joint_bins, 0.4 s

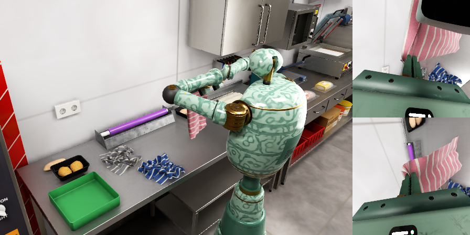R joints 100 26 -84 127 97 -125 50, 444 -64 413, 76 1 -65, -65 0 -76, 4. L joints 98 24 -83 126 98 -129 51, 444 56 414, 76 1 -65, -65 0 -76, 2. Torso joints 549. Base. Camera -597 1251 1105, 61 -63 -48, -71 -71 3

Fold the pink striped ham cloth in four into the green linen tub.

128 129 128 129 128 128 128 13 128 127 128 128 128 128 129 0 128 140 199 143
